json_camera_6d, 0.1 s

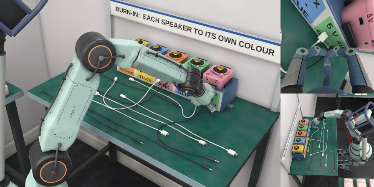R 274 36 1383, 43 32 84, 90 -11 -42, 0, tips 0 -8 133, 5 3 131, -8 6 133. Base. Camera 828, 1 -84 -54
{"arm": {"position": [0.274, 0.036, 1.383], "rotation": [0.048, -0.941, 0.336, 0.900, -0.105, -0.422], "gripper": 0.000, "thumb": [0.000, -0.008, 0.133], "index": [0.005, 0.003, 0.131], "middle": [-0.008, 0.006, 0.133]}, "base": [0.000, 0.000, 0.000]}

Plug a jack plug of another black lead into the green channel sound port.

{"arm": {"position": [0.278, 0.032, 1.389], "rotation": [0.047, -0.941, 0.334, 0.900, -0.105, -0.424], "gripper": 0.002, "thumb": [0.000, 0.005, 0.123], "index": [-0.009, -0.005, 0.118], "middle": [0.010, -0.005, 0.117]}, "base": [0.000, 0.000, 0.000]}
